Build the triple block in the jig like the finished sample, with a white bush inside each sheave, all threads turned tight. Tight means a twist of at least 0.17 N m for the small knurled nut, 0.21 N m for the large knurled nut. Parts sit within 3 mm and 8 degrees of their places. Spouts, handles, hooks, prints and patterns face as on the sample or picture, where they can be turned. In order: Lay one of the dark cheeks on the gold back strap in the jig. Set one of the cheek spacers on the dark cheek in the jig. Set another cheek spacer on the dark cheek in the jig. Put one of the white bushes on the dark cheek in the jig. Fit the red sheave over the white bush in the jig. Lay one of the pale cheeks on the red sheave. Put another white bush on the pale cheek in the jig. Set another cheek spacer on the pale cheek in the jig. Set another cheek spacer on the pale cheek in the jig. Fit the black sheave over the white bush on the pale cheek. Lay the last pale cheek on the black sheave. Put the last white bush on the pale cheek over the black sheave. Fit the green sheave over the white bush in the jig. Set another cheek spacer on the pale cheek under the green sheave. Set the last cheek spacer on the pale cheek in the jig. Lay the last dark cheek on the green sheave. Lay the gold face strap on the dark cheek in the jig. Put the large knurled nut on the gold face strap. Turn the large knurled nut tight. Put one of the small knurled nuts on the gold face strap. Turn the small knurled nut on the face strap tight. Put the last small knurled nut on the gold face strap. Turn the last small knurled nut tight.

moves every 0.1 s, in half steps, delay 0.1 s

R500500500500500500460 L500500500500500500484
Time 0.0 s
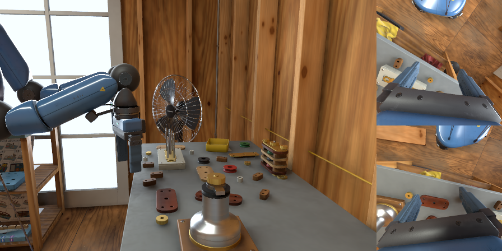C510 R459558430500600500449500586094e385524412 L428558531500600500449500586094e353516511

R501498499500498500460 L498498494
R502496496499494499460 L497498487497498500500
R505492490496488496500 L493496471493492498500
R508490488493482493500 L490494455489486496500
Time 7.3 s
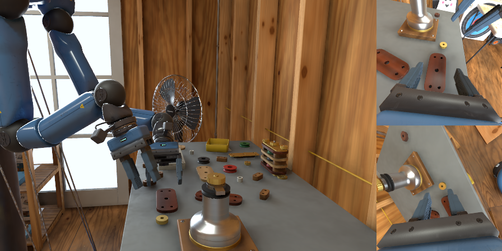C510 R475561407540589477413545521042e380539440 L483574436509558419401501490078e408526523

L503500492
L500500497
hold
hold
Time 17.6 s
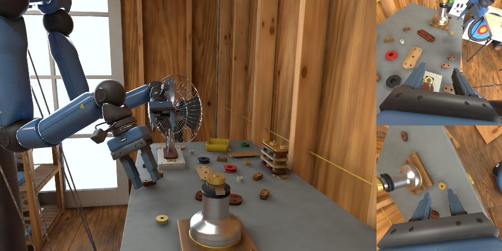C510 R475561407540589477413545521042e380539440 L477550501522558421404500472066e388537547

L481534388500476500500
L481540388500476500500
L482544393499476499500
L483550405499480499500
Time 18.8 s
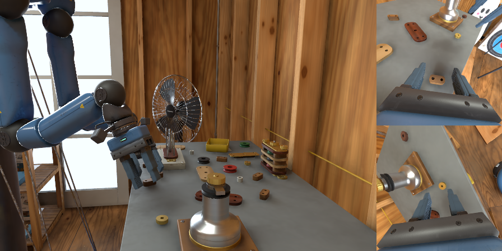C510 R475561407540589477413545521042e380539440 L470574460545557431416500446066e375539542

hold
L499506501
L497514503
L497528503
L499536501
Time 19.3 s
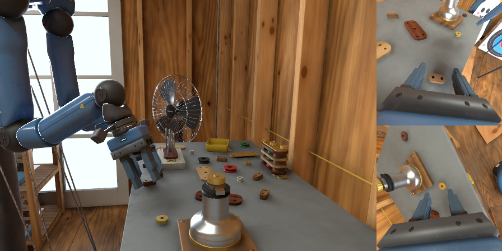C510 R475561407540589477413545521042e380539440 L469576460545557431416500446066e375539542

L500530500
L500518500
L500508500
L499502501
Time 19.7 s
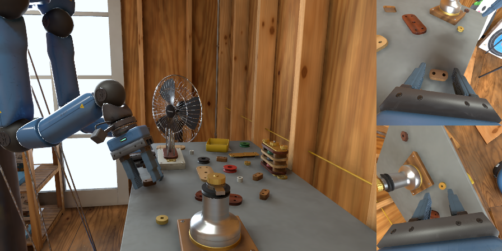C510 R475561407540589477413545521042e380539440 L469582460545557431416500446066e375539542

hold
L500500500500500500467
hold
hold
hold
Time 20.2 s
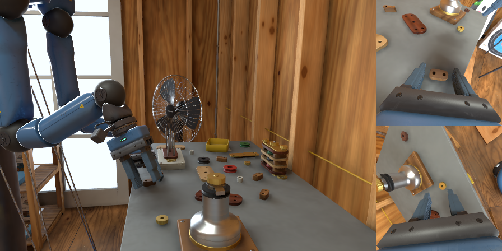C510 R475561407540589477413545521042e380539440 L469582460545557431416500446064e375539542

hold
hold
hold
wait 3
L500492500
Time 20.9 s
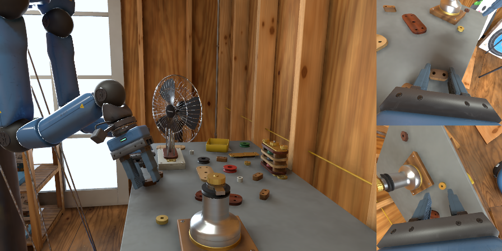C510 R475561407540589477413545521042e380539440 L469582460545557431416500446043e375539542

L499480501
L500464503500502500500
L501446504500504500500
L503428516500508500500
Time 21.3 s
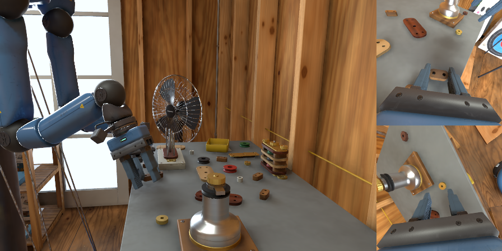C510 R475561407540589477413545521042e380539440 L469577461544557431416500446043e375539542

L505418533500512500500
L509418556500514500500
L514426579500518500500
L515442596500520500500
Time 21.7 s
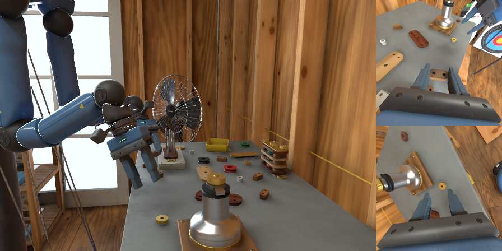C510 R475561407540589478413545521042e380539440 L471559470537558427411500454043e375539543

L518458607500522500500
L519470612500522500500
L520476613500522500500
L519478614500522500500
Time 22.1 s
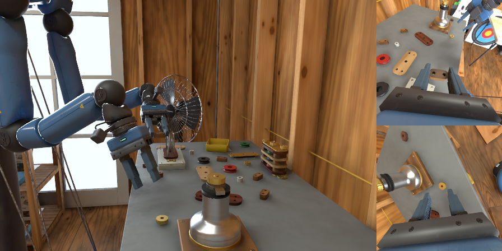C510 R475561407540589478413545521042e380539440 L475549497524557421404500472043e384538546

L519478614501520501500
L518484604501516501500
L517490595500512500500
L512496577500510500500
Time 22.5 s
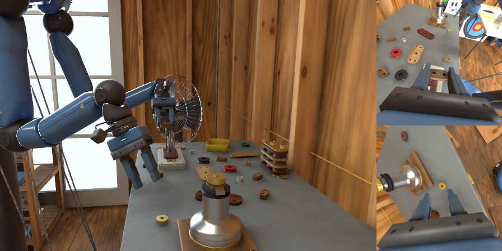C510 R475561407540589478413545521042e380539440 L478546518514557419401500483043e393535551

L509504559
L506510534500504500500
L503512516
L501508507
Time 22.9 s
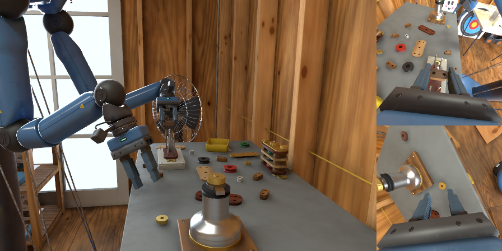C510 R475561407540589477413545521042e380539440 L480547529510557418401500488043e399533556

hold
L500500500
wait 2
L500500506
L499502514
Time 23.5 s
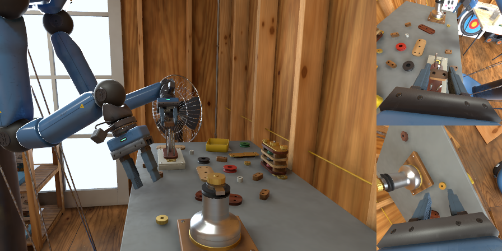C510 R475561407540589477413545521042e380539440 L480548530510557419401500487043e399533556

L499506520497500500500
L499510520
L498514513497500500500
L498516504
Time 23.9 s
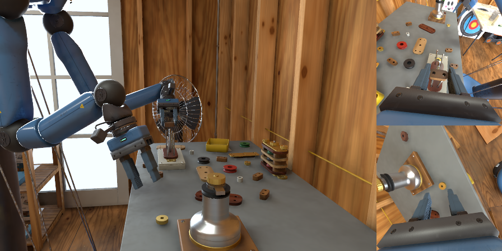C510 R475561407540589477413545521042e380539440 L480550534510556418401500487043e399533557

L500518500
L500518500
L500520500
L500522500
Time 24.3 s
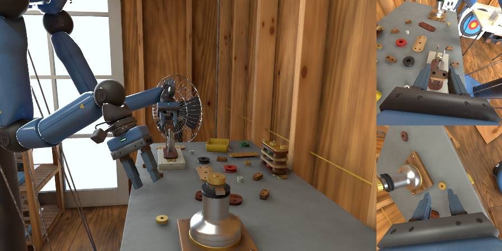C510 R475561407540589477413545521042e380539440 L480553534510555417401500488043e399533557

L500530500
L500542500
L500550500
L500554500
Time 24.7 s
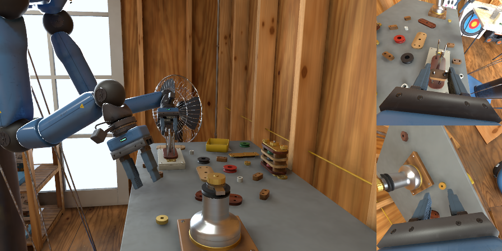C510 R475561407540589477413545521042e380539440 L480562534510555417401500488043e398533557

L500548500
L499538501
L499526501
L500516500
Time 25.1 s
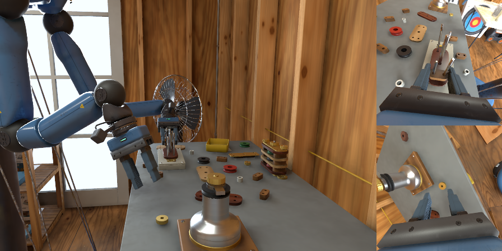C510 R475561407540589477413545521042e380539440 L480571534510555417401500488043e398533557

L500506500
hold
hold
L500500500500500500510
L500500500500500500509
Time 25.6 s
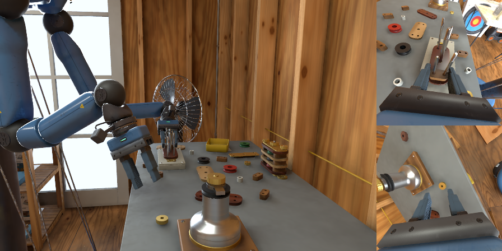C510 R475561407540589477413545521042e380539440 L480573534510555417401500487043e398533557

hold
hold
hold
hold
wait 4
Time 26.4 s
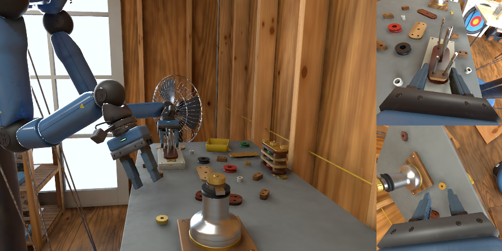C510 R475561407540589477413545521042e380539440 L480573534510555417401500487052e398533557

hold
R501500507499496499500 L499492499
R499502517496492498500 L499482499
R498506531492486497500 L500466500
R500508543488478495500 L499450501
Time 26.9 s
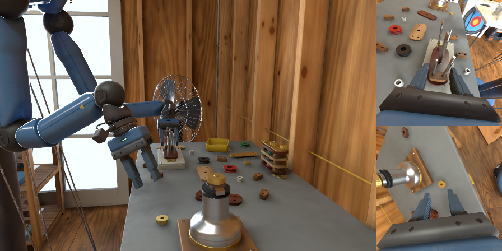C510 R475562409542588477413546516042e379539440 L480570534510555417401500487052e398533557

R500508551482470495500 L499434501
R501510558478462493500 L500420503500498500526
R502510562475456490500 L500420516501492501500
R502510565472452490500 L501434534501482504500
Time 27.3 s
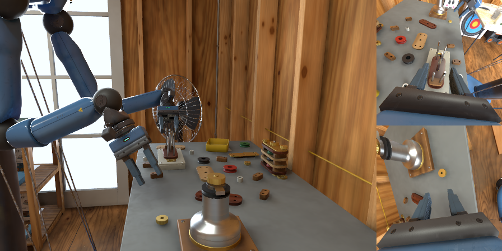C510 R476564421552582476415550486042e370538441 L480555535512556418401500486052e398533557

R500510564471448491500 L504478553502464506500
R501510561472448490500 L506522567504450507500
R501510561471448488500 L506542567502442509500
R501508561471448488500 L505544560504440510500
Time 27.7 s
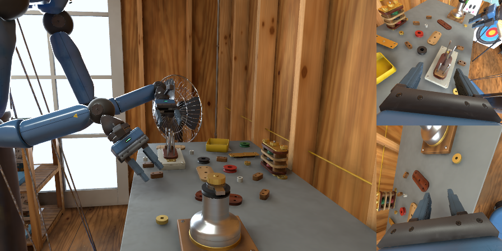C510 R476567437568571484436547439042e357536436 L481554549537559428413495451078e389536557

R501508561472448490500 L505544557505442509500
R501510561472448490500 L507544556505444509500
R501510561471448488500 L505542554505448509500
R500510564471448488500 L504540553504454507500
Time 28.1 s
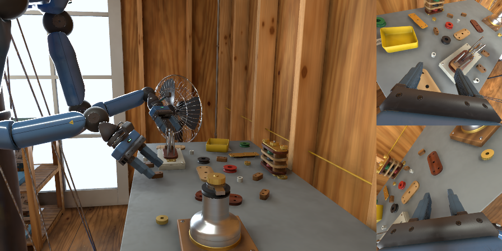C510 R476568449577564496465536413042e354535433 L482562560556564448437492422078e380538554

R499512568471450491500 L503536548502464506500
R497512569471450491500 L500532543504474504500
R496512568474452491500 L500524530503484503500
R496512565479458492500 L500514516
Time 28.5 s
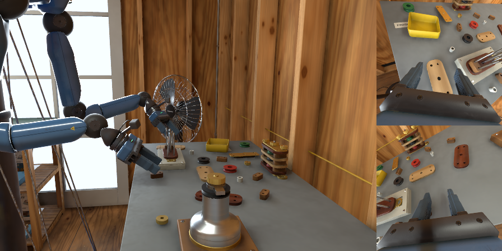C510 R475571466580559514508513401042e354534429 L482570571565568465460491409078e375539551

R496512559482466492500 L501506507
R497510551485474495500
R498506537490484498500
R497504524496490498500
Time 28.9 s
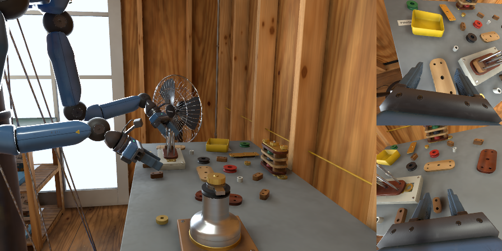C510 R475573476579557523528501404042e357535428 L482571572565568465460491409078e376539551

hold
R500500503
hold
hold
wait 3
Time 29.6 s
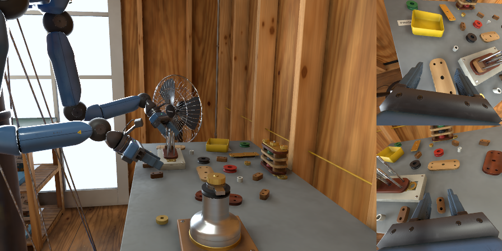C510 R475574479578557525530500405042e358535427 L482571572565568465460491409078e376539551

R499498499
hold
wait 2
R499508501
R496516501
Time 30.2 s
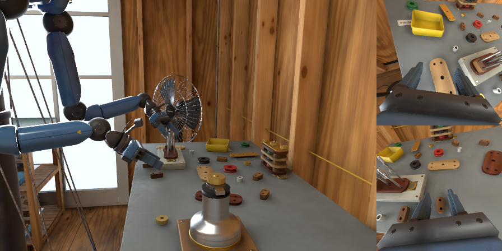C510 R475574478578557525530500405042e358535427 L482571572565568465460491409078e376539551

R496528501
R499536501
R500532500
R500520500499500501500
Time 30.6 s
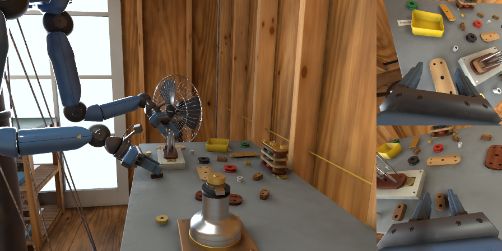C510 R474580479578557525530500405042e358535427 L482571572565568465460491409078e376539551

R500510500
hold
hold
R500498500500500500469
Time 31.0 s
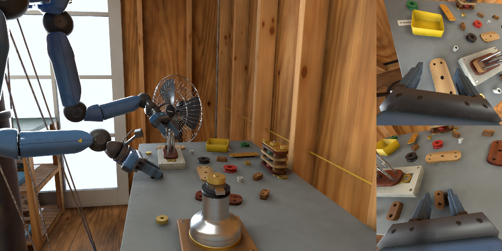C510 R474583479578558525530500405042e359535427 L482571572565568465460491409078e376539551

hold
hold
hold
hold
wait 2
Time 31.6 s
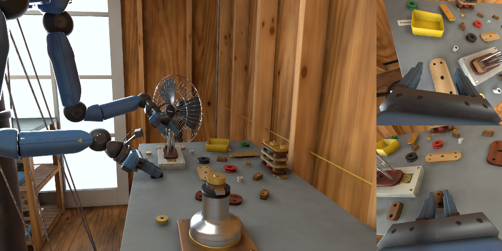C510 R474582479578558525530500405021e359535427 L482571572565568465460491409078e376539551

hold
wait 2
R500492500
R500482500
R500468506500502500500
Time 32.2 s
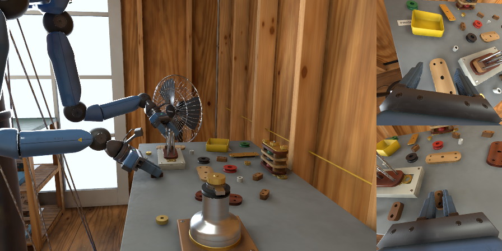C510 R474581479578558525530500405021e359535427 L482571572565568465460491409078e376539551

R500456516500504500500
R502444533500506500500
R506436549500510500500
R506430564500514500500
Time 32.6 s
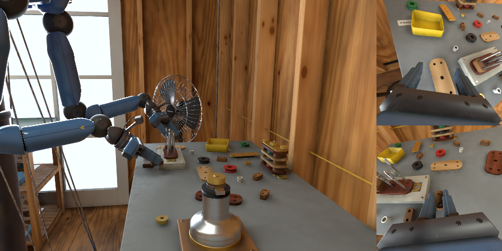C510 R474569485579558521525500403021e364536426 L482571571565568465460492409078e376539551

R507426574500514500500
R507434571500514500500
R506444564500512500500
R504454553500508500500
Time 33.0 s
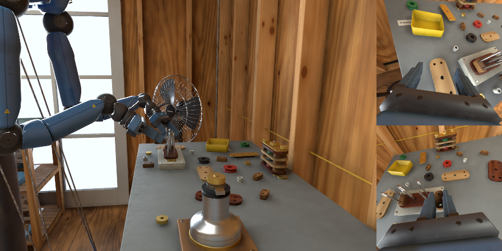C510 R476556499581558513516500401021e375539432 L482571572565568465460491409078e376539551

R502462541500504500500
R503476527
R502486514
R501494507
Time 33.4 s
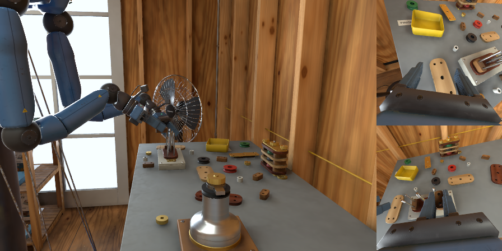C510 R476549507581558510513500401021e382539440 L482571572565568465460491409078e376539551

R500496503
hold
hold
R505500503
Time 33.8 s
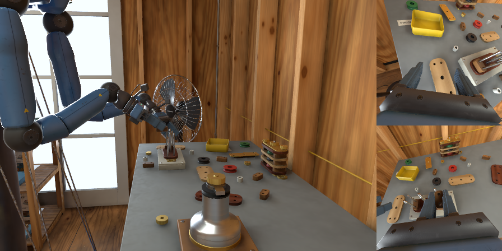C510 R476548508581558511513500401021e383539441 L482571572565568465460491409078e376539551

R514500506
R525502513
R532504517500502500500
R530508516
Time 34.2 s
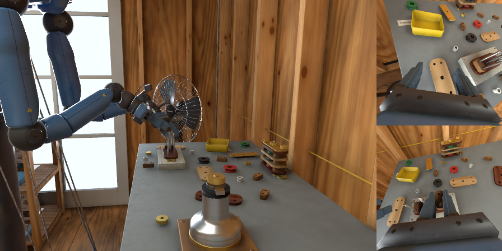C510 R480548510581558510513500401021e385539444 L482571571565568465460492409078e376539551

R522514513
R511516506
R501518501
R499518499
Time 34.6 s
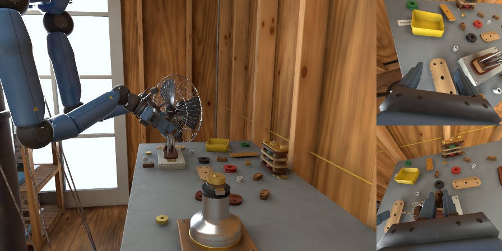C510 R485552512581558510512500401021e388539447 L482571572565568465460491409078e376539551

R500518500
R500520500
R499522501
R499530501
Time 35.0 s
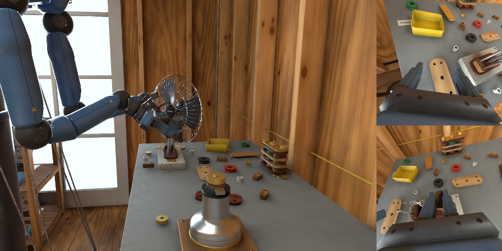C510 R485556512581557510512500401021e387539446 L482571572565568465460491409078e376539551

R500542500
R500550500
R499552499
R499546499
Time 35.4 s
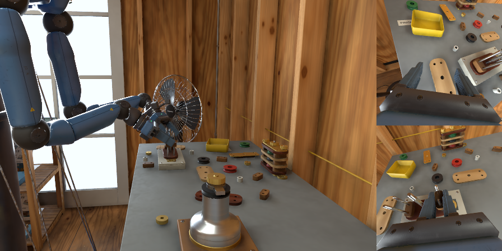C510 R484567512581557510512500401021e386539445 L482571572565568465460491409078e376539551

R500538500
R500526500
R499514501
hold
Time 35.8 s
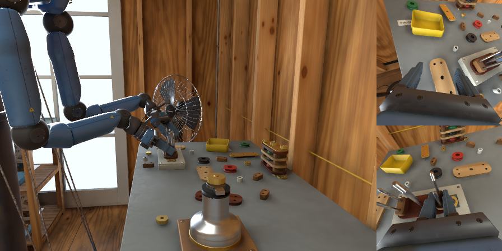C510 R484574512581557510512500401021e386539445 L482571572565568465460491409078e376539551

R500502500
hold
hold
R500500500500500500510
R500500500500500500509
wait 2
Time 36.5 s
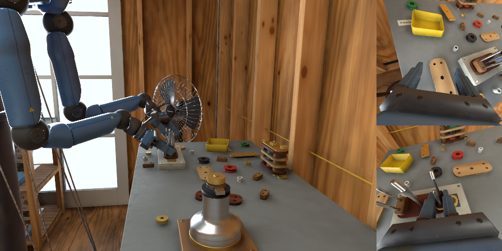C510 R484574513581558510512500401021e386539445 L482571572565568465460491409078e376539551

hold
hold
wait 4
R500492500
R500480500
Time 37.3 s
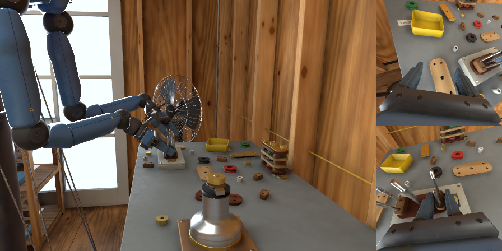C510 R484574513581558510512500401030e386539445 L482571572565568465460491409078e376539551

R499462499
R499446499
R500426500
R506410498500500500508
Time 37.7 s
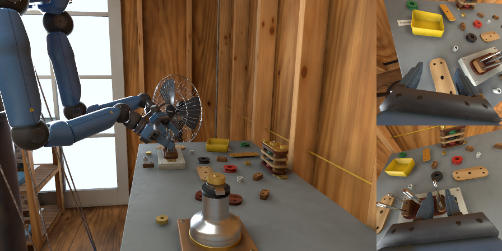C510 R484566512581557510512500401030e386539445 L482571572565568465460491409078e376539551

R522416483500502503500
R543436467500504506500
R568480450501508510500
R586520437501510513500
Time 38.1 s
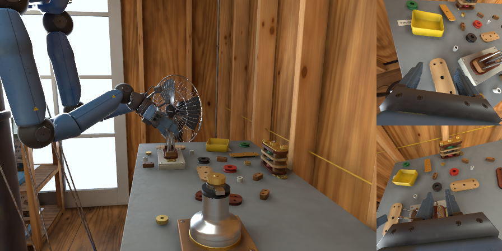C510 R489548509580559509511500401038e390538448 L482571572565568465460491409078e376539551

R592540432499512514500
R592546432500512516500 L500500500
R590548433500514518500
R589548435500514518500
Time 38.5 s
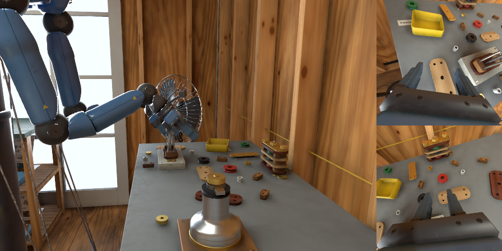C510 R512557493572569502501501400038e405535452 L482571572565568465460492409078e376539551

R589548435500514518500
R588548433499512517500
R582544438499510514500
R571540445499510511500
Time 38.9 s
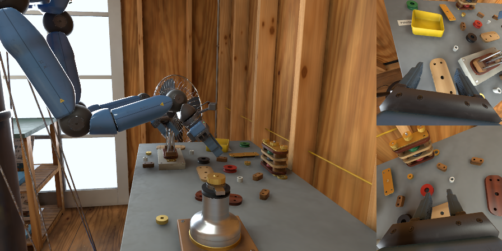C510 R531567478562578495492501400038e422528454 L482571572565568465460491409078e376539551

R558532457501508507500
R543524467501504504500
R528516478500502503500
R518508487
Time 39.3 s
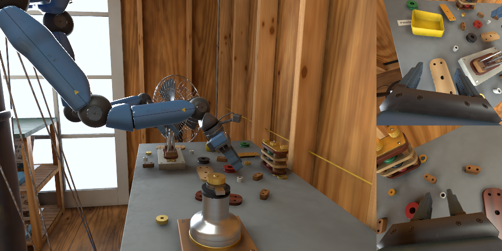C510 R543574470557582493487501401038e432523453 L482571572565568465460491409078e376539551

R509504495
hold
hold
hold
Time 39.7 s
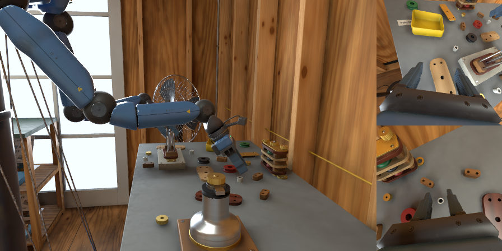C510 R545575468557582493487500401038e434521453 L482571572565568465460491409078e376539551

R496506501
R493514501
R494528502
R499536501
R500530500
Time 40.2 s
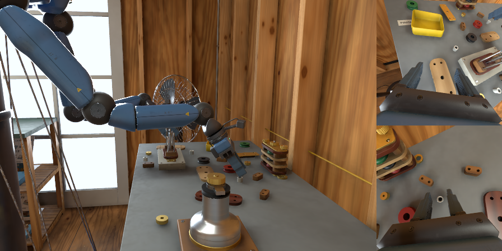C510 R544578468557582493487500401038e434522453 L482571572565568465460491409078e376539551

R500520500
R499510501
hold
hold
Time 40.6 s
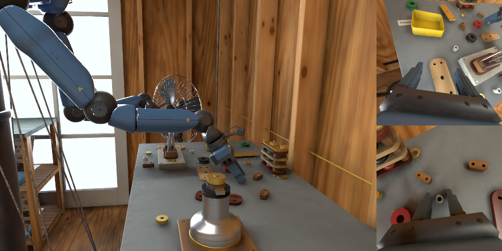C510 R544583468557582493487500401038e435521453 L482571572565568465460491409078e376539551

R500498500500500500471
hold
hold
hold
hold
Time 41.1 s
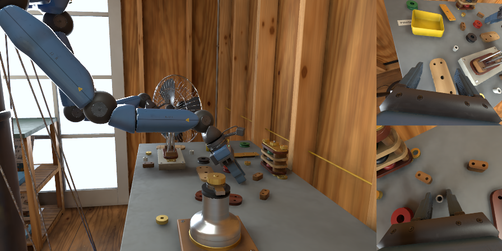C510 R544583468557582493487500401029e435521453 L482571572565568465460491409078e376539551

hold
hold
hold
R499492499
R499480499
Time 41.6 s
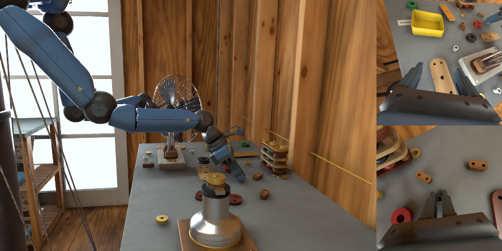C510 R544583468557582493487500401017e435521453 L482571572565568465460491409078e376539551

R494466502
R490452509500498500500
R475442523500496500500
R457436536500494500500
